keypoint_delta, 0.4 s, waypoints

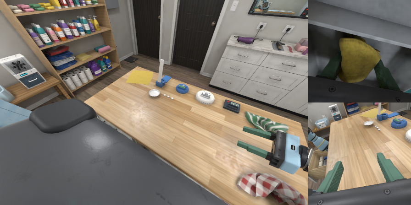R 331 375 179, -70 34 63, 68 2 74, 68. L -280 929 359, 19 94 30, -85 0 53, 61. Base. Head 32 47. Camera 1392, 0 73 68, 100 0 0

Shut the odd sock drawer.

R500500500 L501499499482499511516499490 B500500500 E500500
